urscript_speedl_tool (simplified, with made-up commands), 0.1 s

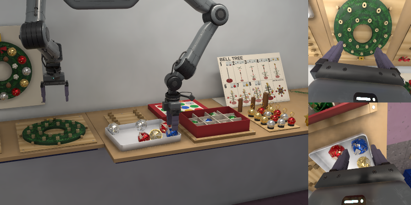R 87 742 1884, 0 100 0, 27 0 -96, 65. L -458 639 1952, 0 100 0, -98 0 -18, 94. Base. Camera 818, 0 32 95, 100 0 0

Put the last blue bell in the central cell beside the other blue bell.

right: speedl(in_tool([-0.002, -0.004, 0.103, 0.00, 0.00, 0.00]), a=5)
right: rq_move(88)
left: speedl(in_tool([0.000, 0.000, 0.000, 0.00, 0.00, 0.00]), a=5)
left: rq_move(0)
set_base([0.000, 0.000, 0.00])
